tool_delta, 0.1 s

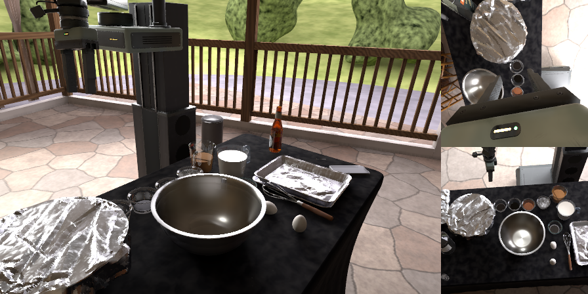R -356 164 755, 1 99 -15, -85 9 51, 67. Camera 587, 1 39 92, 100 -3 0

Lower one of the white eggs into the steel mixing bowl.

R494435499510511486500
